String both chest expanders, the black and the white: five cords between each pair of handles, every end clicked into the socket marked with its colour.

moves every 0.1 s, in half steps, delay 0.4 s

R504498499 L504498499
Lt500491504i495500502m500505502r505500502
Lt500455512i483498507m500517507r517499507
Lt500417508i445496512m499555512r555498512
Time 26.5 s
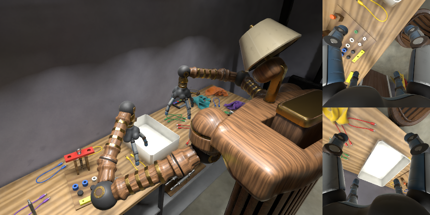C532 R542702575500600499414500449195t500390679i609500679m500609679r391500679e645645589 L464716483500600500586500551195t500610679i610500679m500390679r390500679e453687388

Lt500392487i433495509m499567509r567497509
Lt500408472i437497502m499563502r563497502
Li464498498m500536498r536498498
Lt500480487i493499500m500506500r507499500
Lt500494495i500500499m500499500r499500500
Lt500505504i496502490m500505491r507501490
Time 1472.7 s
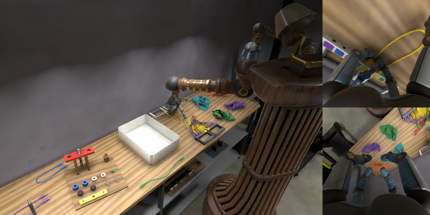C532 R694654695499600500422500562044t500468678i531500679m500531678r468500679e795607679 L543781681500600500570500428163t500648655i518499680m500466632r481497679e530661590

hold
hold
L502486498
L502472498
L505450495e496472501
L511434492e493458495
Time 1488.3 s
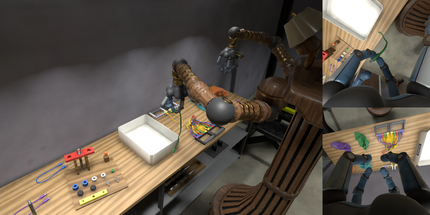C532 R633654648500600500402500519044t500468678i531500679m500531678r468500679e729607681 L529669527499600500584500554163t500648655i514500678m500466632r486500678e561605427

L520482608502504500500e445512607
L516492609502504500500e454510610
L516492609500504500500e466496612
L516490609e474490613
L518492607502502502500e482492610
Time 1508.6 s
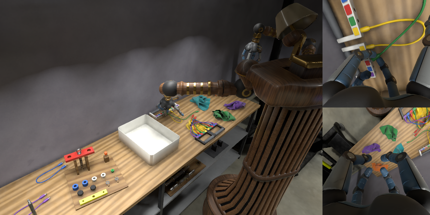C532 R694655694499600500422500562044t500468678i531500679m500531678r468500679e796607678 L527774667505598521595502469163t500648655i513501678m500466632r485499679e523654560

L509512495496526501500e504504526
L505522495496518501500e505516523
L506524497
L504520497
L502512498
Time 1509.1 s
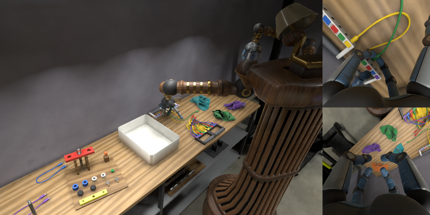C532 R694655694499600500422500562044t500468678i531500679m500531678r468500679e796607678 L530774665510599513579500439163t500648655i513501678m500466632r485500679e523654564

hold
hold
hold
hold
L502498498500502500500
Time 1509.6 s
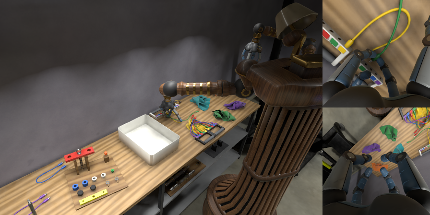C532 R694655694499600500422500562044t500468678i531500679m500531678r468500679e796607679 L530780665510599511576499435163t500648655i513501678m500466632r485500679e524658566

hold
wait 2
L502484500
L502472500500498502500
L500464500500494502500
L500462500500488500500e498480500
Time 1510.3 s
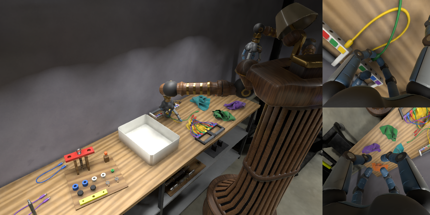C532 R694655694499600500422500562044t500468678i531500679m500531678r468500679e796607679 L530780665510599511575499434163t500648655i513501678m500466632r485500679e524658566

L496474503500478498500e499484506
L493490505502470500500
L493498507502466500500
L491498507502466500500
L493498505500466500500
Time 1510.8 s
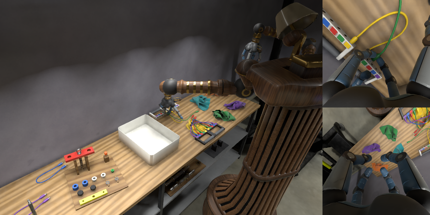C532 R694655694499600500422500562044t500468678i531500679m500531678r468500679e796607679 L529772665509599512582500442163t500648655i513501678m500466632r485500679e523653565

L493498505500466502500e502498512
L493498505502466502500e501498510
L493498505502468500500e501500510
L493498505502468500500
L493496505502466502500
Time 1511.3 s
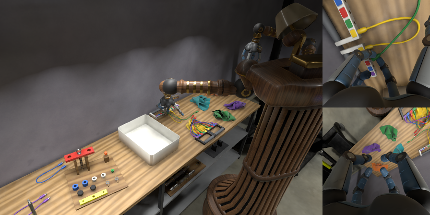C532 R694655694499600500422500562044t500468678i531500679m500531678r468500679e796607678 L527773667505599515595500469163t500648655i513501678m500466632r485500679e523653564

L493496505500466502500
L493498505500466500500
L493498507502466500500e503500518
L493498507502466502500
L493496505500468502500
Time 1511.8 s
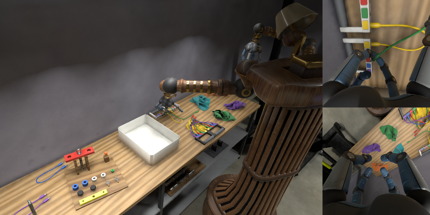C532 R694655694499600500422500562044t500468678i531500679m500531678r468500679e796607679 L524773669499599517600500502163t500648655i513501678m500466632r485500679e523652565

L493498505500468500500
L491498507502466500500
L493498505502468502500e504508516
L498504502500480502500e504506516
L500510500500490500500
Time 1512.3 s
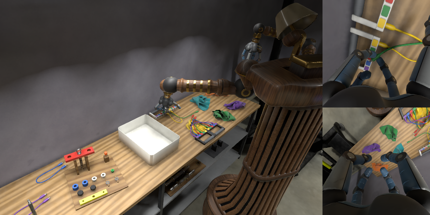C532 R694655694499600500422500562044t500468678i531500679m500531678r468500679e796607678 L521773671494599516594500534163t500648655i513501678m500466632r485500679e524652568

L502508500
hold
hold
hold
hold
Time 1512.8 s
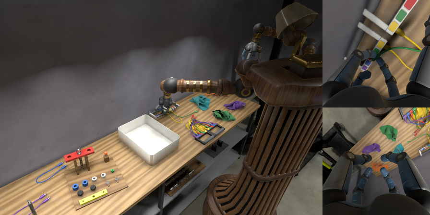C532 R694655694499600500422500562044t500468678i531500679m500531678r468500679e796607679 L519775673491598515585500553163t500648655i513501678m500466632r485500679e524655570

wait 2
L502500498502496500500
L500502498502494502500
L501504496502498502500
L502504498504500501500
L502504498505500503500
L504506497505500503500
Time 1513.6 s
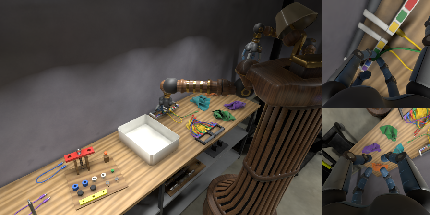C532 R694655694499600500422500562044t500468678i531500679m500531678r468500679e796607679 L519775673491598515584499554163t500648655i513501678m500466632r485500679e524655570

L502510498505500503500e501502504
L502512498504500501500e501504506
L502512498502500502500e502514500
L502514498502500502500r515500492e502516500
L502514498502500502500i482499489r514500493
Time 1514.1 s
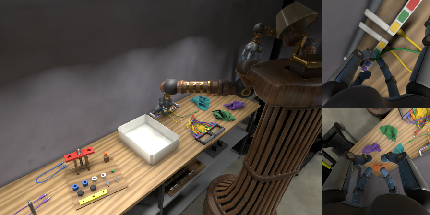C532 R695654694499600500422500562044t500468678i531500679m500531678r468500679e796607679 L519776673489598519584499555163t500648655i513501678m500466632r485500678e524656568

L502514498502500502500i482499490r515500492
hold
hold
L502508498
L502500498
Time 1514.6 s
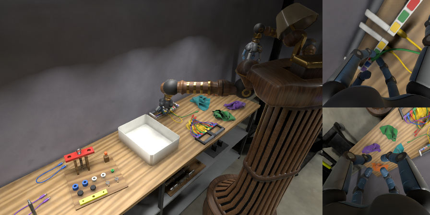C532 R695655694499600500422500562044t500468678i531500679m500531678r468500679e796607679 L519776673487597522584499555163t500648655i515501678m500466632r488500677e524656567

L500494498
L500488498
L502488498
hold
hold
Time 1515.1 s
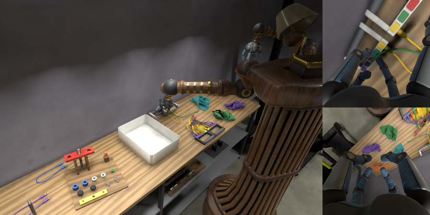C532 R695655694499600500422500562044t500468678i531500679m500531678r468500679e795607679 L519776673486596523584499555163t500648655i516501679m500466632r488499677e524656566

hold
hold
hold
hold
hold
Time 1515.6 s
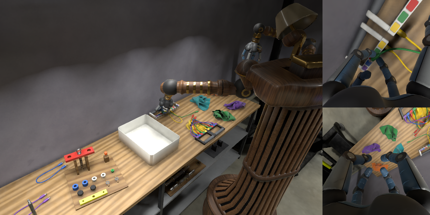C532 R694654694499600500422500562044t500468678i531500679m500531678r468500679e796607678 L519775672486597522584499555163t500648655i515501678m500466632r487499677e523655565

Li484499490r516501490
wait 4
Li483500490
hold
hold
hold
